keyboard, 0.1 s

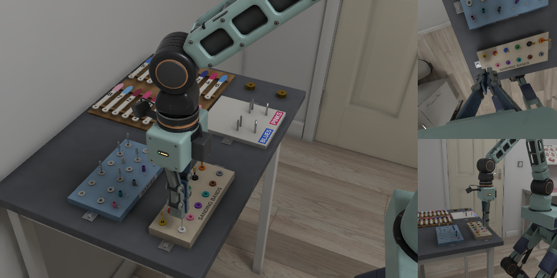R -37 603 588, 0 100 0, 42 0 91, 3. Base. Camera 686, 1 61 79, 100 -2 0

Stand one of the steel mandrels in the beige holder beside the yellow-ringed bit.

> f1 x3
